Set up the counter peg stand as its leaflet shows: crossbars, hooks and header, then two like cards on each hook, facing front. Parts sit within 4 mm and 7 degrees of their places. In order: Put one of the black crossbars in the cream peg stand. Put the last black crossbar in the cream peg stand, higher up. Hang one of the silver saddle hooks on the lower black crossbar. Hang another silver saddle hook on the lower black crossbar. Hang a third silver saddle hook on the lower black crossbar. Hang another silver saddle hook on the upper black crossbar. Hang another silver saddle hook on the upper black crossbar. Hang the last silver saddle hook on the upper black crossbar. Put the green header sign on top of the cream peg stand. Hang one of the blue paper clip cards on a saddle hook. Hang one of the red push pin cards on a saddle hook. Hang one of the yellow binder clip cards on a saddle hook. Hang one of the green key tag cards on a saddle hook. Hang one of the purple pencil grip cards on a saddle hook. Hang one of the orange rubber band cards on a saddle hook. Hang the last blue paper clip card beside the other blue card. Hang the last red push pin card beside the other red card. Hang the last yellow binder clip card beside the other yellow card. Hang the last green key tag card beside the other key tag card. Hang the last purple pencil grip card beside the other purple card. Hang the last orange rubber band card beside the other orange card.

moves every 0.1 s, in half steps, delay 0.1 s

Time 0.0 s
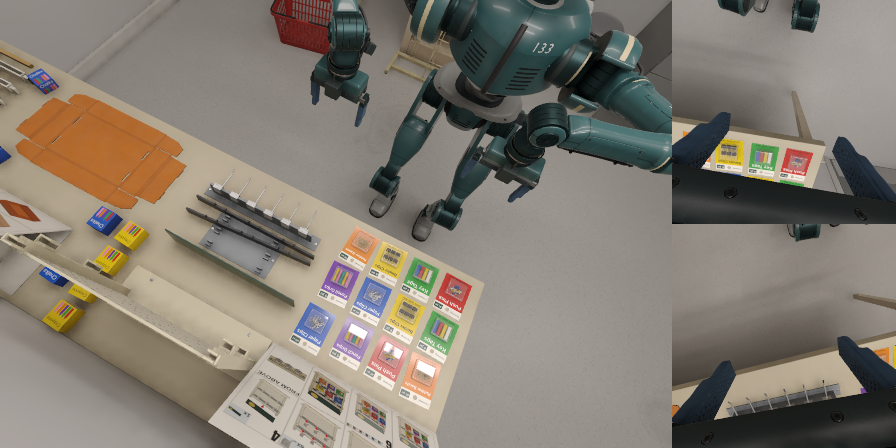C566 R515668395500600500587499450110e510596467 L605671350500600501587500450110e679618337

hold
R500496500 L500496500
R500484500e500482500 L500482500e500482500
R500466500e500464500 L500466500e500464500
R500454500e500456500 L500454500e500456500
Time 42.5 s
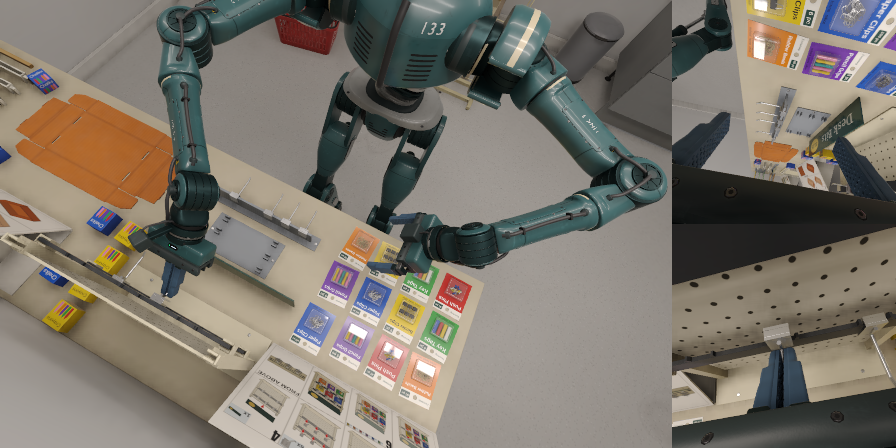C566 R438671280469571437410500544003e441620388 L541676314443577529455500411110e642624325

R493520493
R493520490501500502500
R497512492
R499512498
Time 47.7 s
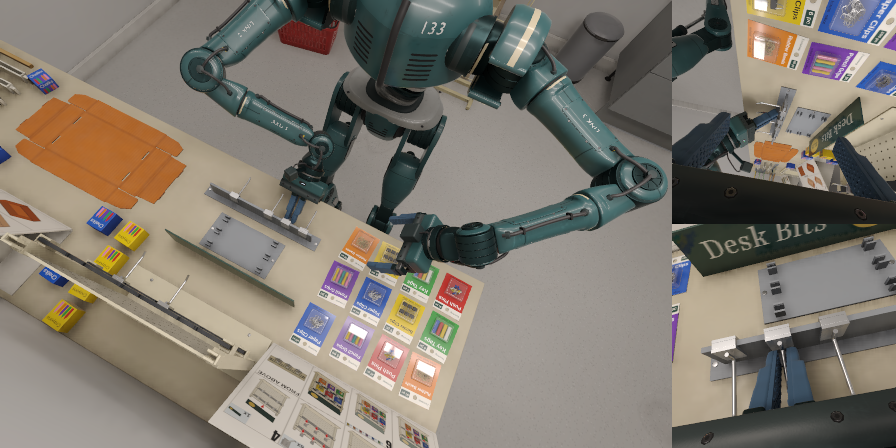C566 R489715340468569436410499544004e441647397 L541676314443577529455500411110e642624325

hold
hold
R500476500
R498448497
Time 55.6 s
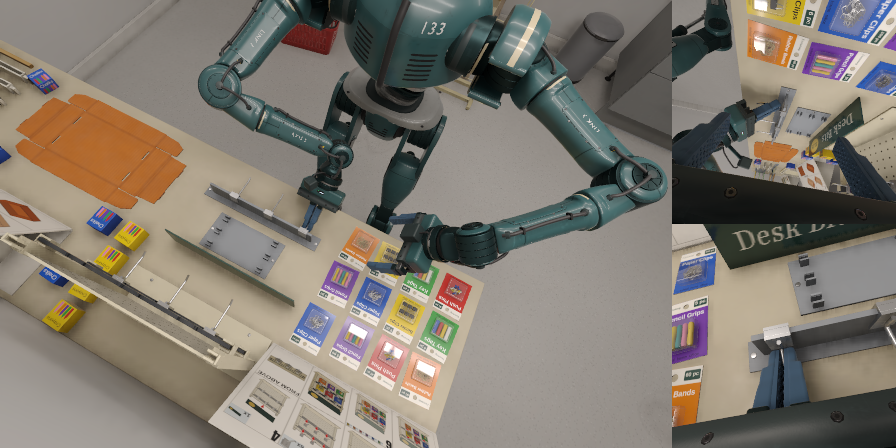C566 R500715334467569435410499544003e451648387 L541676314443577529455500411110e642624325

hold
R500476500
R501448497
R494426487
R484414472e481442493
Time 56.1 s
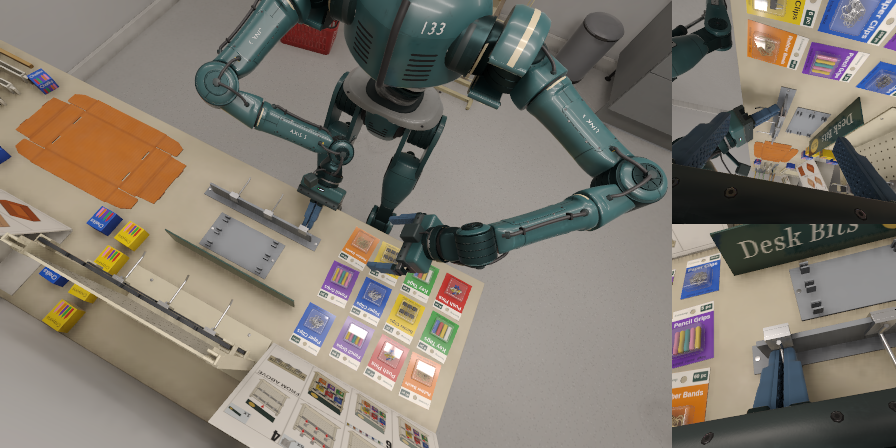C566 R501707334468569435410499544003e449642386 L541676314443577529455500411110e642624325

R473416456502500499500
R464424442
R461430437
R462428436
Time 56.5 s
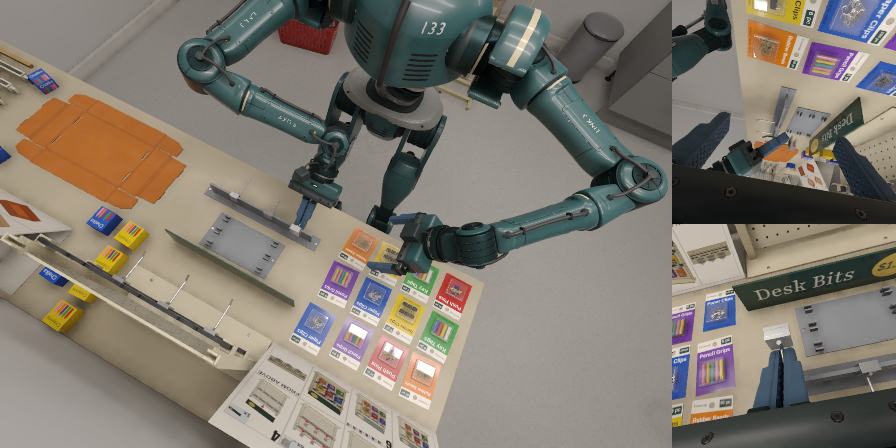C566 R495692325468570436410499544003e445632386 L541676314443577529455500411110e642624325

R462428436
R462428436
R461430437
R461430437
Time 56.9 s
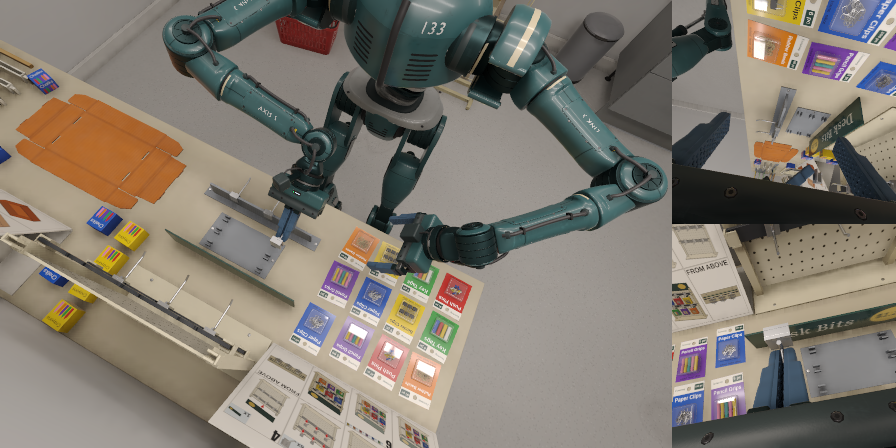C566 R487676311468570436410499544003e442622387 L541676314443577529455500411110e642624325

R461428437502500499500
R463428438
R463430438
R462430436
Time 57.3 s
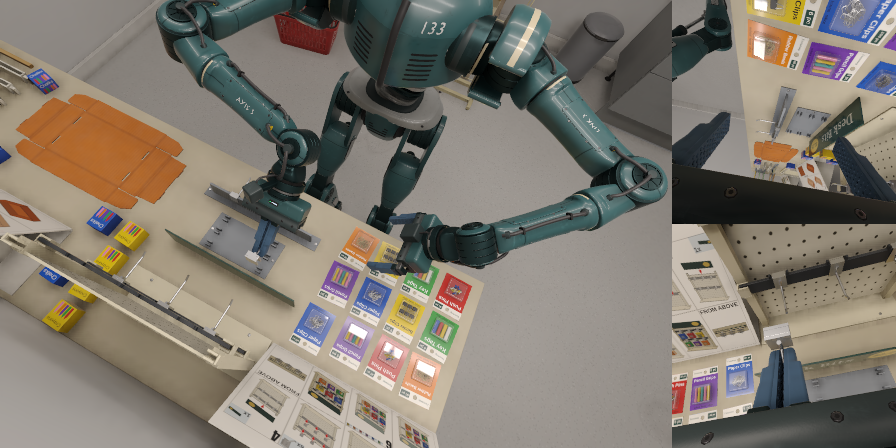C566 R477658296468571437410499544003e444613386 L541676314443577529455500411110e642624325

R461428437
R461430437499500498500
R460438433
R461448430500498500500
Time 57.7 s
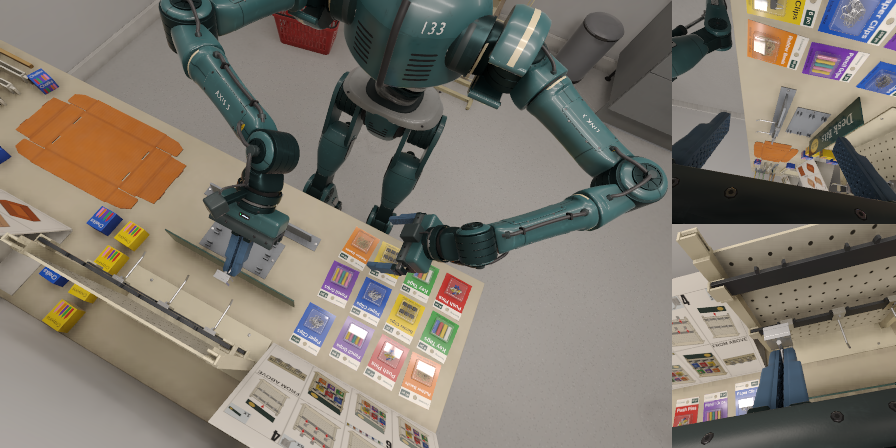C566 R469644284468571437410499544003e447608383 L541676314443577529455500411110e642624325

R467468436
R473486448
R486498471
hold
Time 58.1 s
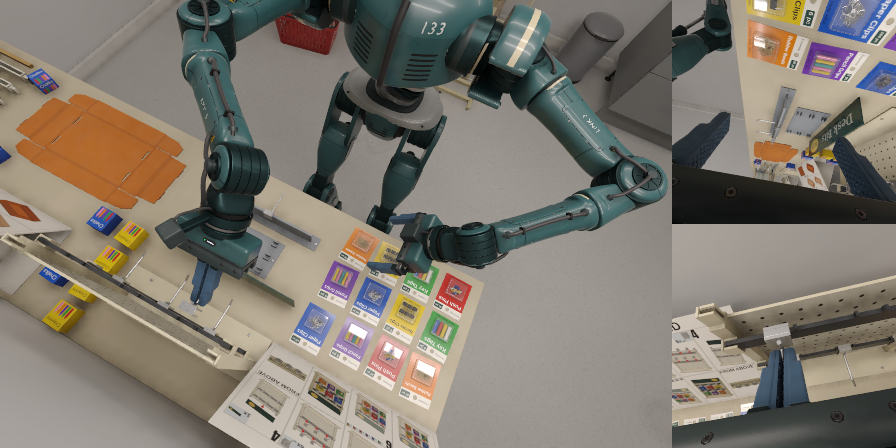C566 R461636269469571437410500544003e458607376 L541676314443577529455500411110e642624325

hold
R498500501
R497502499
R497512495501502502500
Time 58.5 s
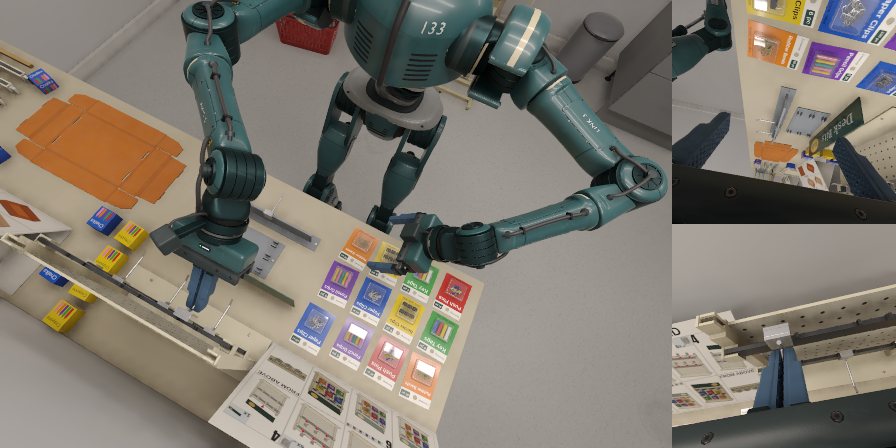C566 R461636269469571436410499543003e457607376 L541676314443577529454500411110e642624325

R494520492
R494520492
R498514494
R499512496
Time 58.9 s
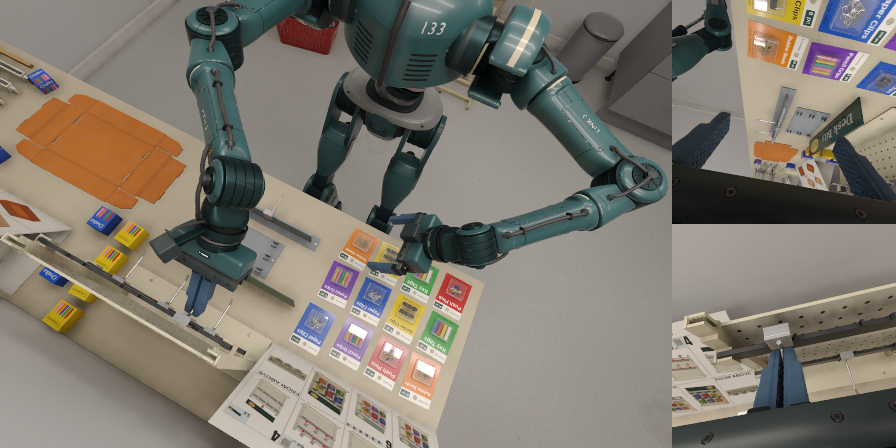C566 R460640267468571437410499544003e459609375 L541676314443577529455500411110e642624325

R500514500e501498497
R500516500
R498516501
R501520502
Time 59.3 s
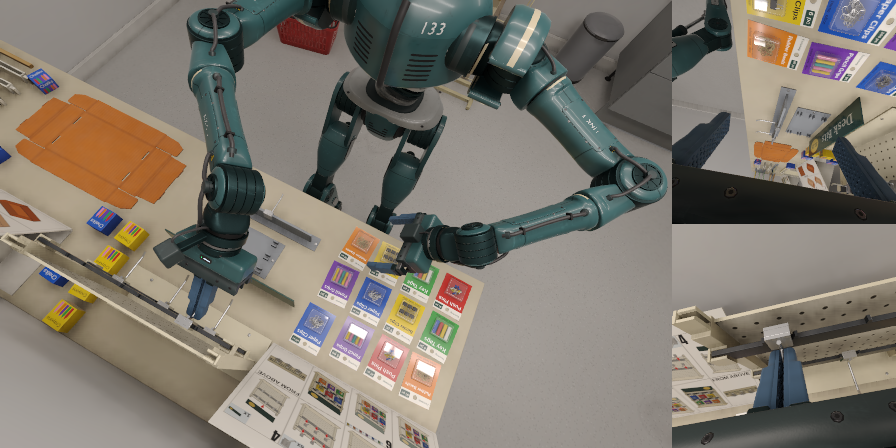C566 R460643267468571437410499544003e459610375 L541676314443577529455500411110e642624325

R500518500
R500510500501500502500
hold
hold
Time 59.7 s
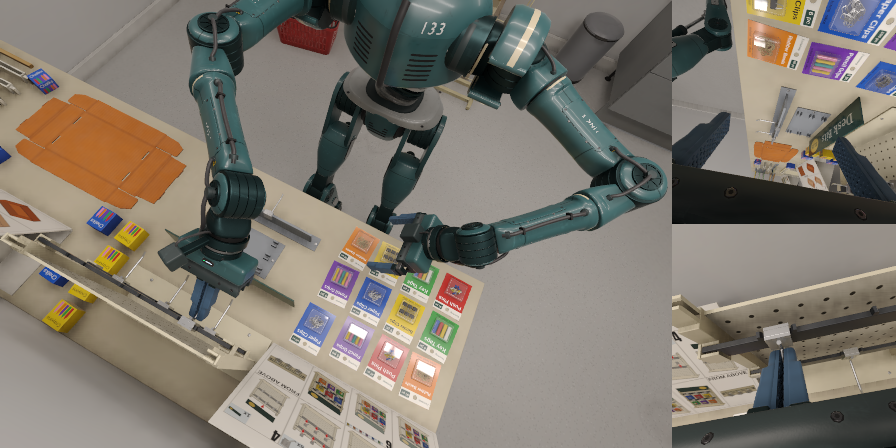C566 R460646267467571437410498544003e459611375 L541676314443577529455500411110e642624325

R500500500
R500500500500500500513
hold
hold
hold
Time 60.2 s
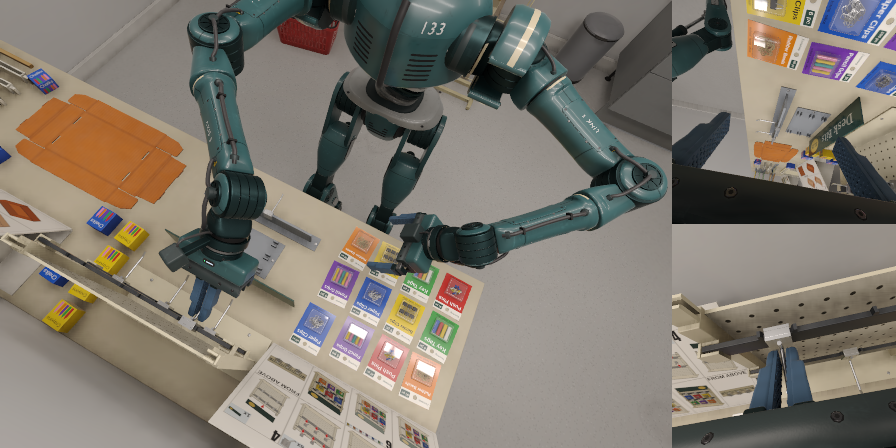C566 R460646267467571437410498544012e459611375 L541676314443577529455500411110e642624325

R502500503
R510494522
R521490546
R528496570
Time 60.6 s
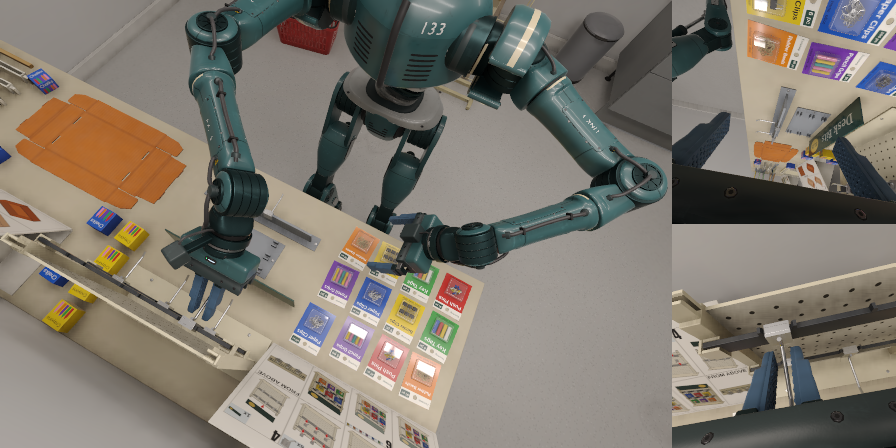C566 R461646269467571437410498544016e457611376 L541676314443577529455500411110e642624325

R532510587499500498506
R525534592
R517558587500500500510
R512570583e459518539
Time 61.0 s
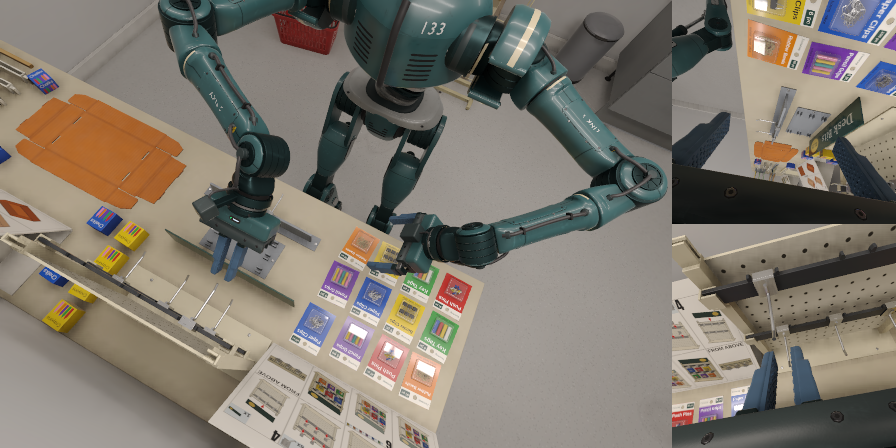C566 R467648287468570436410499544016e444610385 L541676314443577529454500411110e642624325

R511572582500500500514
R509572583
R509572583500502500508
R510570580
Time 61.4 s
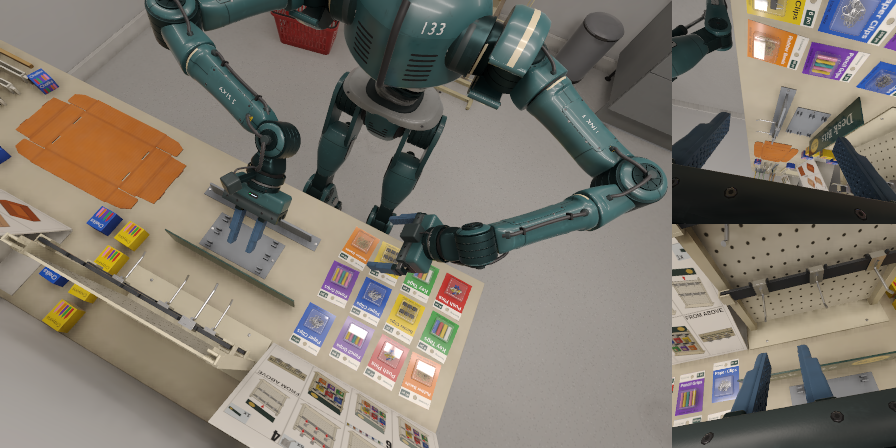C566 R470664305468570436410499544030e436615394 L541676314443577529454500411110e642624325

R512570579500500500504
R511570582
R509570583500500500504
R510570580
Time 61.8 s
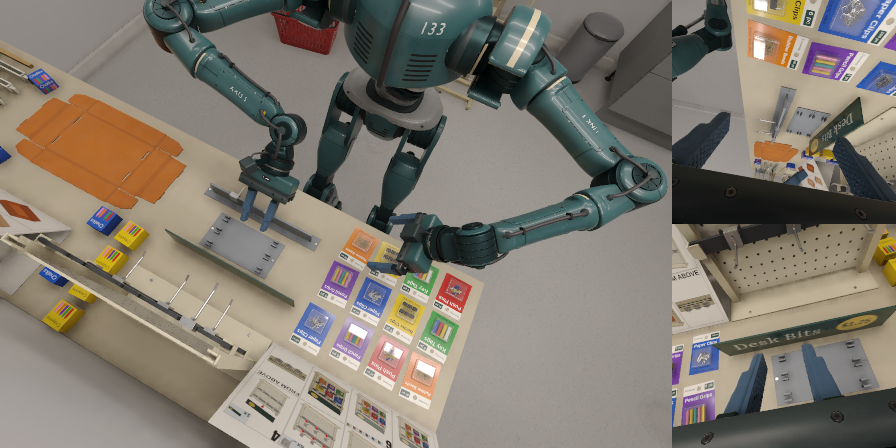C566 R472679323468569436410499544038e431623402 L541676314443577529455500411110e642624325

R512574579
R514578572
R516580564
R518568548
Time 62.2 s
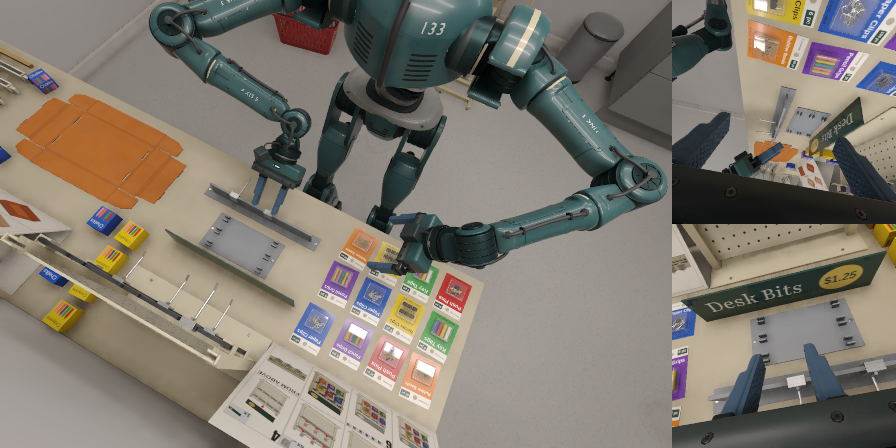C566 R475696340468569436410499544042e429634408 L541676314443577529455500411110e642624325

R515552533
R508530516
hold
hold
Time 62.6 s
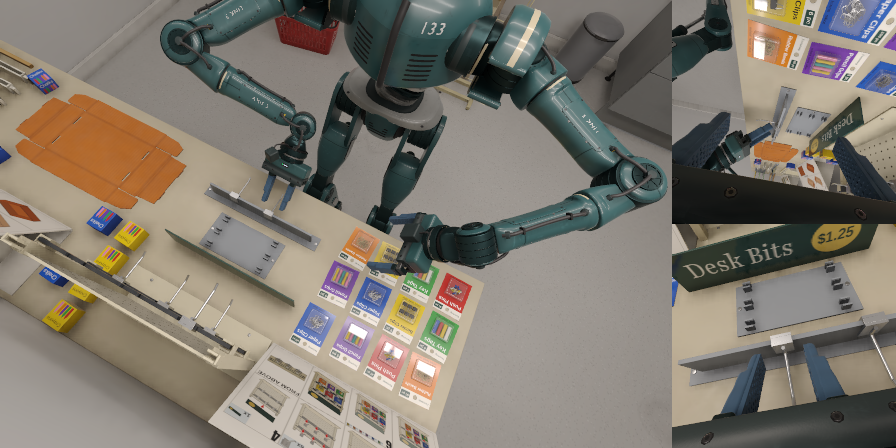C566 R478707347468569436410499544042e431642409 L541676314443577529455500411110e642624325

R500500500500500500500
hold
R500504500500500500480
R498520497
R497534492500500500475e507510493
R497534492
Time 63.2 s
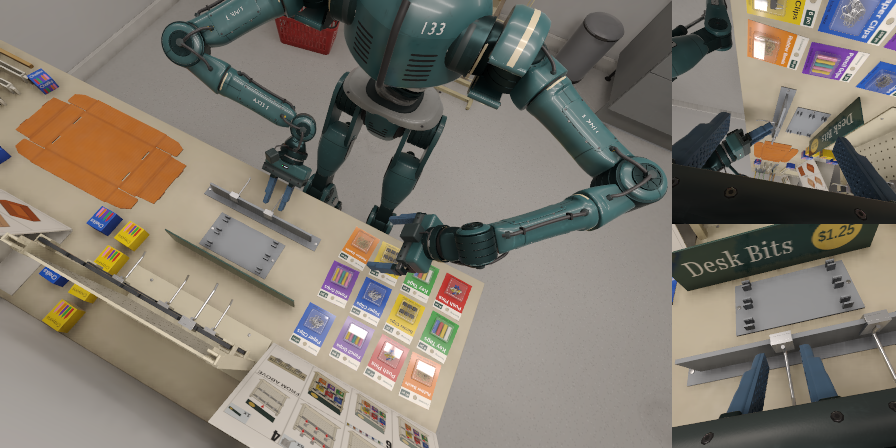C566 R478710347467569436410499544026e432643409 L541676314443577529455500411110e642624325

R498526494
R499514498
hold
hold
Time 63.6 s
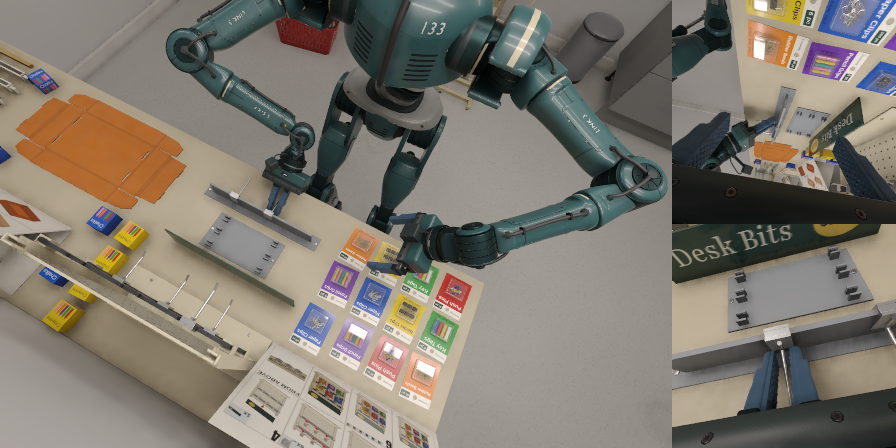C566 R477715346467569436410499544014e432645408 L541676314443577529455500411110e642624325

R500500500500500500486
hold
hold
hold
hold
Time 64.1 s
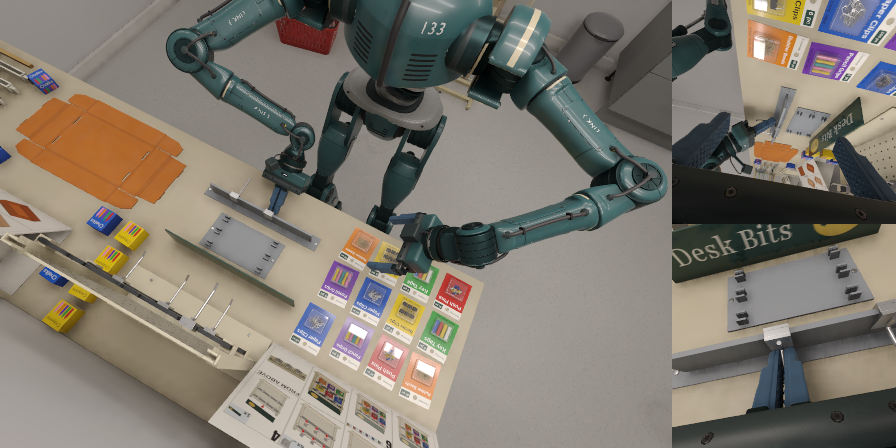C566 R477715346467569436410499544003e432645408 L541676314443577529455500411110e642624325

hold
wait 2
R500474500
R499448498
R492426488
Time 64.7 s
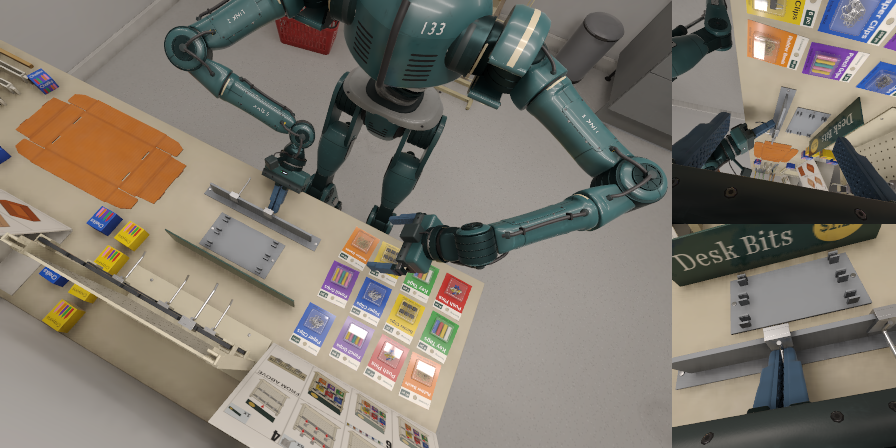C566 R477711346468569436410499544003e432644408 L541676314443577529455500411110e642624325

R485416474
R474418457
R464424442
R461428437e490442499
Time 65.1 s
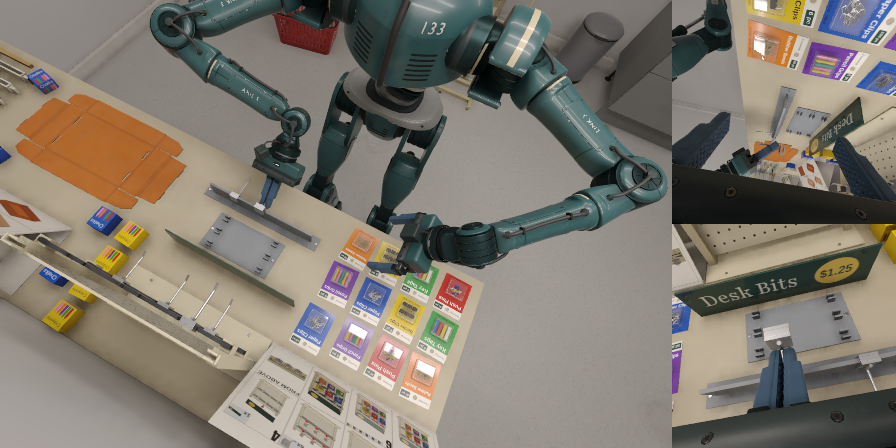C566 R472692337467569436410499544003e428631409 L541676314443577529455500411110e642624325

R462430436
R462428436
R461428437502500499500
R461428437
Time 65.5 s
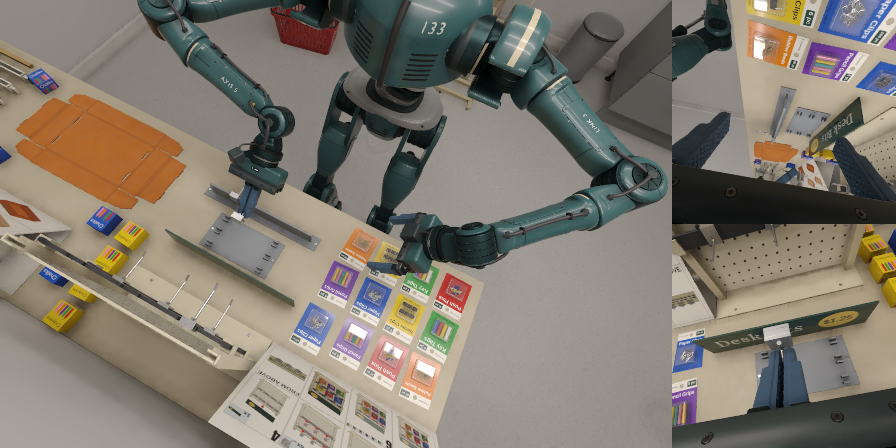C566 R463676323467570436410499545003e427620408 L541676314443577529455500411110e642624325

R463428438
R462430439
R461430437
R461428437500498500500
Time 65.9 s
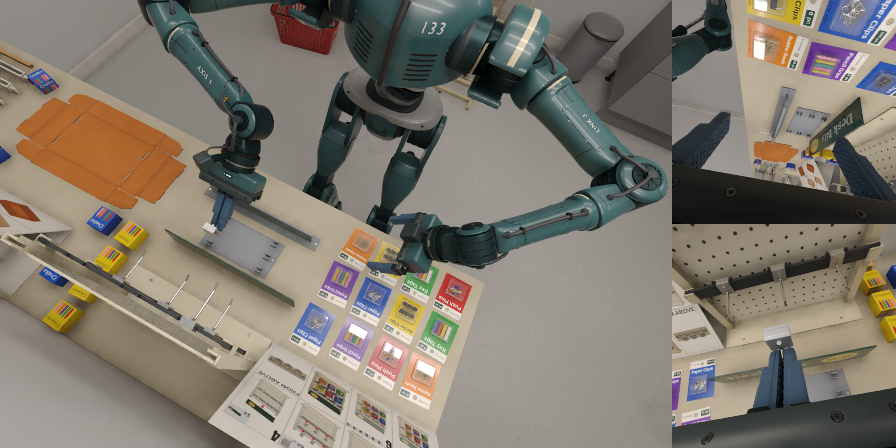C566 R455660309468570436410499544003e429612406 L541676314443577529455500411110e642624325

R462430439
R462430439499500498500
R462430436
R460438433500500500500e531472463
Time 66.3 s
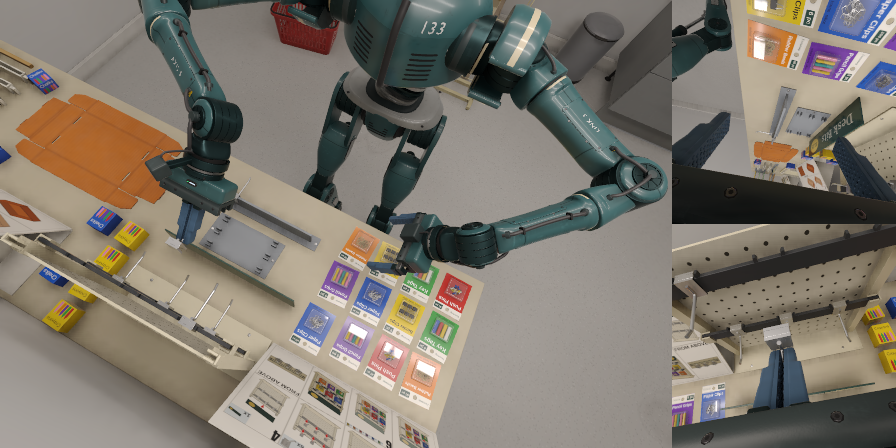C566 R446645296469571437410500544003e433607400 L541676314443577529455500411110e642624325

R460446428
R465468437
R474488450
R484498472
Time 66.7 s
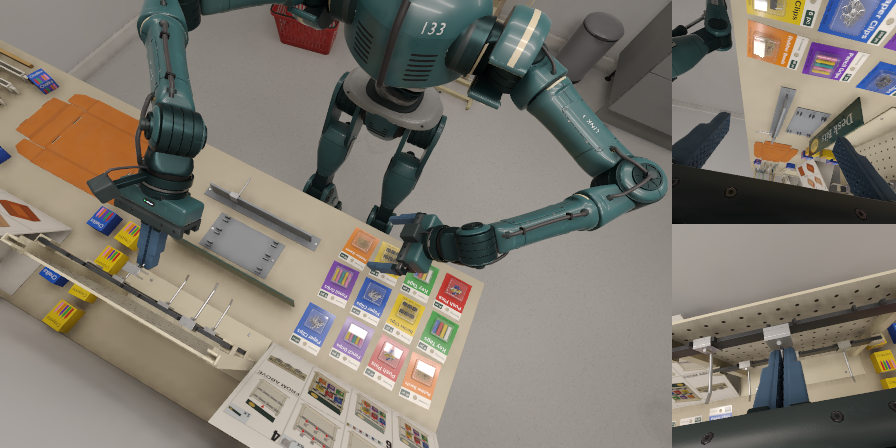C566 R439637282469571437410499544003e440604391 L541676314443577529455500411110e642624325

hold
hold
hold
R496512493503500501500
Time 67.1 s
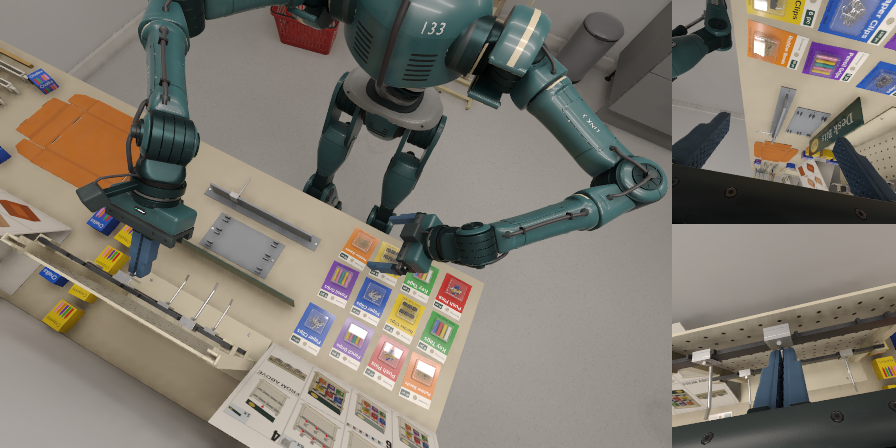C566 R438636281468570436410499544003e441605390 L541676314443577529454500411110e642624325

R491522487504500502500
R494520487
R496514493
R499510498
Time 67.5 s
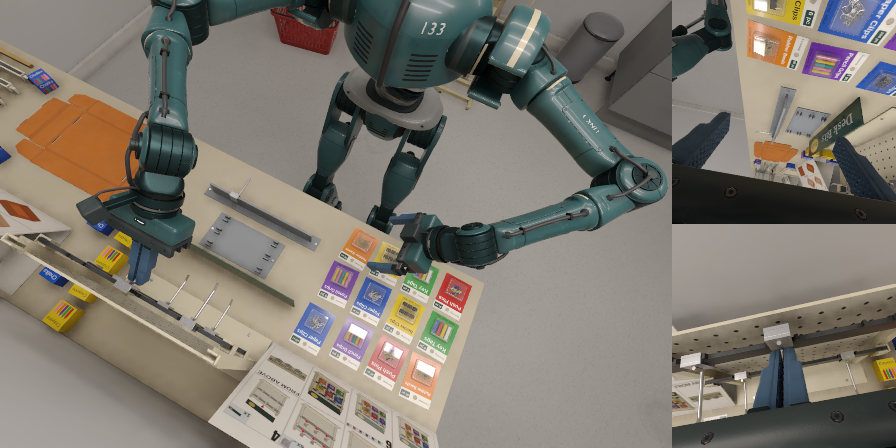C566 R437640279468571438410498544003e443606388 L541676314443577529455500411110e642624325

R500512500
R500516500
R500520500
R500520500
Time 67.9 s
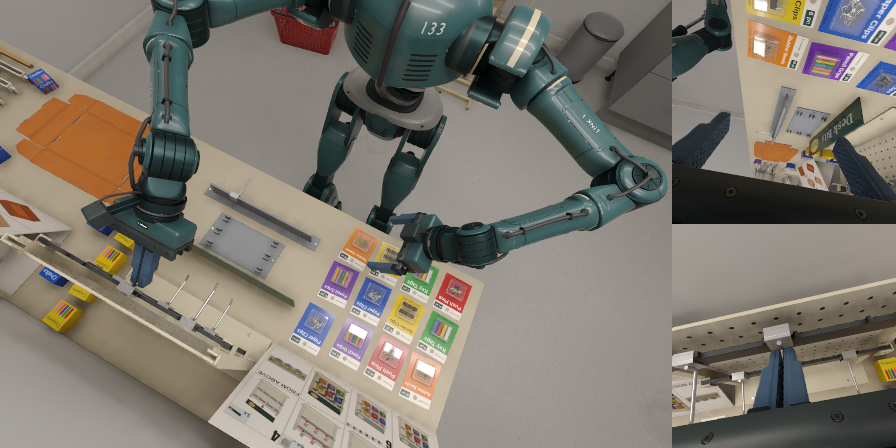C566 R437643279468571437410498544003e443608388 L541676314443577529455500411110e642624325

R500518500
hold
R500504500
hold
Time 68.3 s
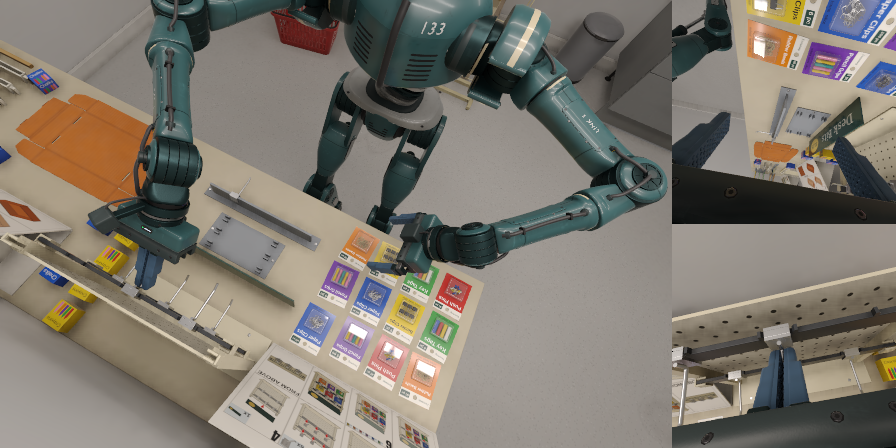C566 R437646279468571437410498544003e442609388 L541676314443577529455500411110e642624325

hold
R500500500500500500513
hold
hold
hold
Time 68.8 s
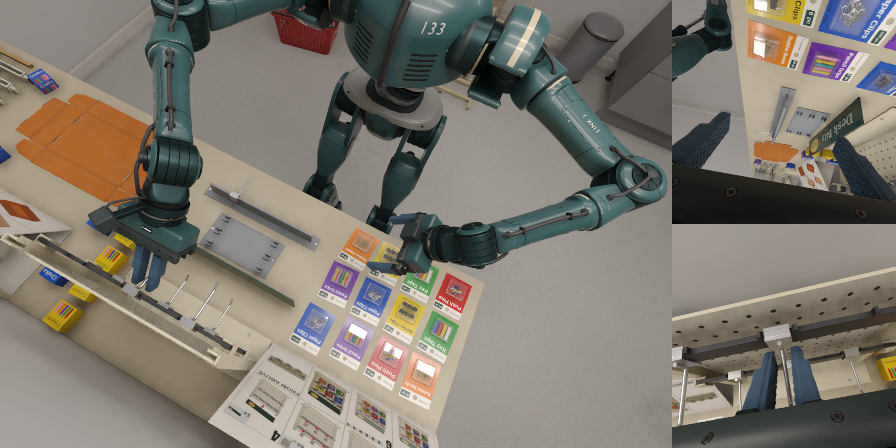C566 R437646279468571437410498544016e442610388 L541676314443577529455500411110e642624325

R501498504
R511492524
R521490546
R529496569498500501503e459482554
R532510587498500501506
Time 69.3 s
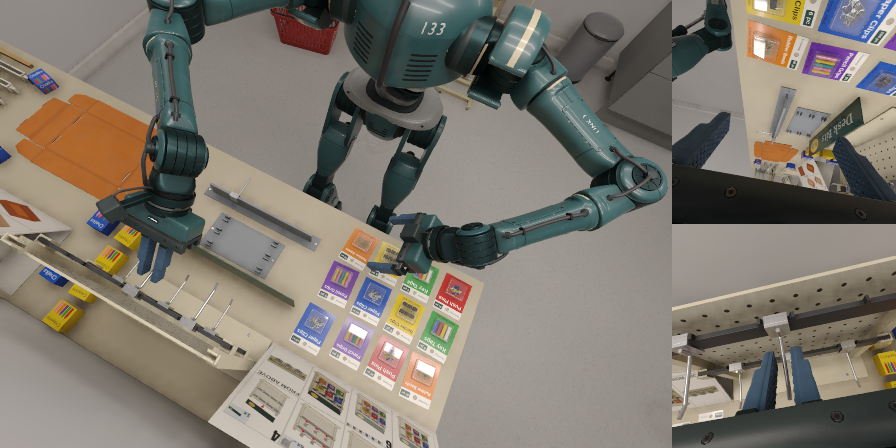C566 R439645284468571437410498544016e439608392 L541676314443577529454500411110e642624325

R527536590
R516558585502500499504
R512570583
R511570582499502498504
